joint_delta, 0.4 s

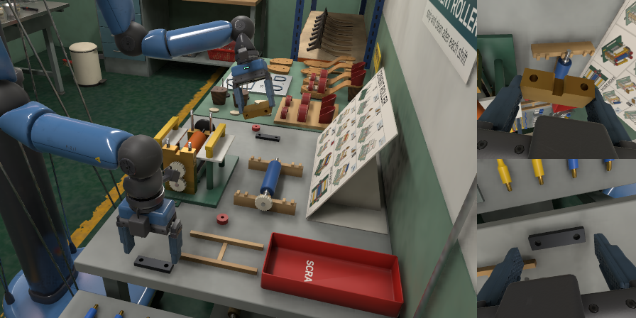R joints 10 4 87 0 -91 80, 460 -282 887, 0 0 -100, -100 0 0, 92. L joints 13 11 92 32 -88 76, 569 208 1004, 34 -47 -82, 93 3 37, 80. Torso joints 834. Base. Camera 745 -787 1467, -18 82 -54, 97 24 3

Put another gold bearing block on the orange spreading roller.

L514488550554417183486 B500500500
